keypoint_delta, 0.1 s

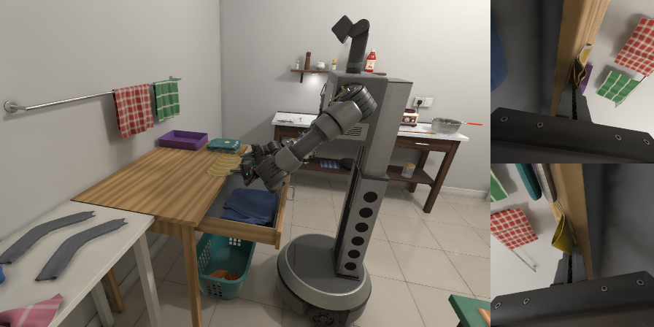R -5 588 1358, -96 24 -16, 26 97 -6, 3. L -53 586 1154, -83 25 51, -25 -97 6, 3. Base. Camera 714, 1 42 91, 100 -2 0

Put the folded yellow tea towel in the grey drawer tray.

R503461498510538498513528498 L503462499511538498514528498 B500500500
